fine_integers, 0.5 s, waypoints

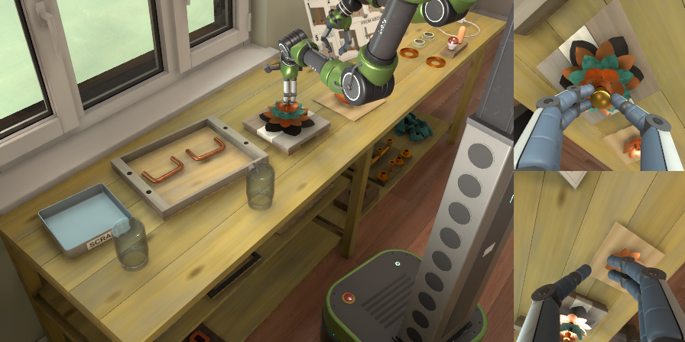R 676 -208 171, 0 0 -100, -72 -69 0, 23, tips 0 -20 145, 12 19 147, -12 19 147. L 568 113 134, -2 1 -100, 84 -54 -2, 23, tips 0 24 145, 12 -16 147, -12 -16 147. Base. Camera -538 1101 1059, 60 -47 -64, -61 -79 1
67629,-20763,17083,-28857,12342,13,2263,0,-2024,14534,1151,1950,14659,-1151,1949,14659,56839,11253,13447,-27476,-14960,175,2324,0,2427,14520,1151,-1592,14656,-1152,-1622,14672,0,0,0

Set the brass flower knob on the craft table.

67659,-20722,17078,-28860,12342,8,2247,0,-2015,14557,1151,1903,14708,-1152,1903,14708,57093,11291,13427,-31070,-4505,22,3083,0,2481,14519,1151,-2387,14656,-1151,-2354,14671,-14,8,3
